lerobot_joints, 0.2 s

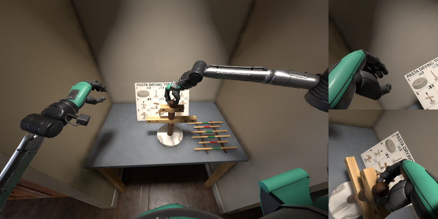R joints 101 59 -104 107 76 -49 28, 520 -177 316, 0 -1 -100, 89 45 0, 26, tips 14 24 124, 24 65 126, 5 66 126, -11 43 56, -22 42 51. L joints 14 37 -14 122 29 -31 20, 547 134 402, 68 -39 -63, -61 19 -77, 20, tips 15 -30 125, 21 -64 125, 4 -64 125, -12 -65 122, -28 -67 109. Torso joints 367. Base. Head -15 40. Camera 93 -21 672, 72 -19 -67, -25 -97 1
{"right_j1.pos": 101.0, "right_j2.pos": 58.9, "right_j3.pos": -104.4, "right_j4.pos": 107.3, "right_j5.pos": 75.9, "right_j6.pos": -48.9, "right_j7.pos": 27.8, "right_grip.pos": 27, "right_thumb_x.pos": 14.4, "right_thumb_y.pos": 24.2, "right_thumb_z.pos": 124.3, "right_index_x.pos": 24.0, "right_index_y.pos": 64.9, "right_index_z.pos": 125.7, "right_middle_x.pos": 5.4, "right_middle_y.pos": 66.1, "right_middle_z.pos": 125.9, "right_ring_x.pos": -10.6, "right_ring_y.pos": 42.7, "right_ring_z.pos": 56.4, "right_little_x.pos": -21.7, "right_little_y.pos": 41.5, "right_little_z.pos": 51.3, "left_j1.pos": 14.1, "left_j2.pos": 36.6, "left_j3.pos": -14.1, "left_j4.pos": 122.1, "left_j5.pos": 29.1, "left_j6.pos": -31.5, "left_j7.pos": 19.5, "left_grip.pos": 20, "left_thumb_x.pos": 14.6, "left_thumb_y.pos": -29.6, "left_thumb_z.pos": 124.6, "left_index_x.pos": 21.0, "left_index_y.pos": -64.1, "left_index_z.pos": 125.4, "left_middle_x.pos": 4.1, "left_middle_y.pos": -64.1, "left_middle_z.pos": 125.3, "left_ring_x.pos": -12.4, "left_ring_y.pos": -64.8, "left_ring_z.pos": 121.7, "left_little_x.pos": -27.6, "left_little_y.pos": -67.1, "left_little_z.pos": 109.4, "t1.pos": 366.7, "forward.pos": 0.0, "left.pos": 0.0, "turn_left.pos": 0.0, "pan.pos": -14.6, "tilt.pos": 40.4}

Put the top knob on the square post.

{"right_j1.pos": 101.2, "right_j2.pos": 54.6, "right_j3.pos": -104.5, "right_j4.pos": 110.9, "right_j5.pos": 59.6, "right_j6.pos": -63.1, "right_j7.pos": 64.4, "right_grip.pos": 12, "right_thumb_x.pos": 18.2, "right_thumb_y.pos": 51.0, "right_thumb_z.pos": 116.1, "right_index_x.pos": 21.7, "right_index_y.pos": 50.5, "right_index_z.pos": 121.3, "right_middle_x.pos": 5.3, "right_middle_y.pos": 53.4, "right_middle_z.pos": 121.4, "right_ring_x.pos": -10.8, "right_ring_y.pos": 42.8, "right_ring_z.pos": 56.3, "right_little_x.pos": -21.2, "right_little_y.pos": 41.5, "right_little_z.pos": 51.2, "left_j1.pos": 14.1, "left_j2.pos": 36.6, "left_j3.pos": -14.0, "left_j4.pos": 122.0, "left_j5.pos": 29.2, "left_j6.pos": -31.4, "left_j7.pos": 19.5, "left_grip.pos": 21, "left_thumb_x.pos": 14.7, "left_thumb_y.pos": -28.8, "left_thumb_z.pos": 124.9, "left_index_x.pos": 20.9, "left_index_y.pos": -64.7, "left_index_z.pos": 125.8, "left_middle_x.pos": 4.1, "left_middle_y.pos": -64.2, "left_middle_z.pos": 125.4, "left_ring_x.pos": -12.4, "left_ring_y.pos": -64.7, "left_ring_z.pos": 121.8, "left_little_x.pos": -27.5, "left_little_y.pos": -67.6, "left_little_z.pos": 109.4, "t1.pos": 366.7, "forward.pos": -0.1, "left.pos": 0.0, "turn_left.pos": 0.0, "pan.pos": -14.7, "tilt.pos": 40.4}
